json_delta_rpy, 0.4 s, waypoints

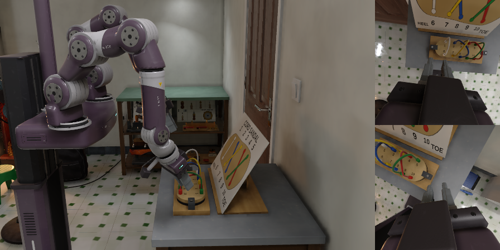R 423 -220 952, 38 34 -86, 60 -80 -6, 24. L 371 134 1035, 45 -4 -89, -6 -100 1, 24. Base. Camera 428 -1221 1433, 0 96 -27, 100 -1 -1

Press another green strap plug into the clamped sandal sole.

{"right": {"position": {"x": -20.5, "y": -22.5, "z": 14.1}, "rotation": {"roll": -2.8, "pitch": 1.9, "yaw": -18.3}}, "left": {"position": {"x": 14.4, "y": 56.2, "z": 45.5}, "rotation": {"roll": 1.2, "pitch": 1.5, "yaw": 2.6}}, "base": {"forward": 0.0, "left": -0.1, "turn_left": 0.0}}
